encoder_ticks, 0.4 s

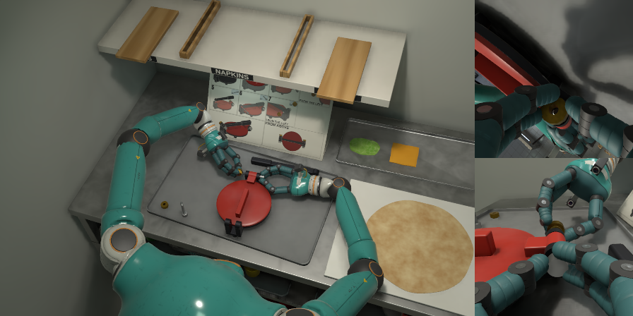R joints 72 29 -45 63 139 -62 3, 542 88 45, -18 98 -10, 98 18 0, 6, tips 0 -12 145, 12 7 146, -12 14 146. L joints 103 57 -112 53 0 91 9, 529 185 42, -38 -81 -45, 82 -7 -57, 11, tips 0 18 146, 12 -3 145, -12 -17 147. Torso joints 436. Base. Camera -311 -379 1374, 52 34 -78, 47 -88 -7
2871,2383,1532,2765,3626,1345,2079,6,0,-12,145,12,7,146,-12,14,146,3222,2694,771,2653,2043,3080,2154,11,0,18,146,12,-3,145,-12,-17,147,436,0,0,2048

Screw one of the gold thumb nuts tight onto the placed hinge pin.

2871,2384,1532,2765,3626,1345,2080,0,0,-4,142,12,8,146,-12,2,141,3219,2694,774,2657,2045,3076,2150,0,0,14,144,12,-3,145,-12,-11,145,436,0,0,2048
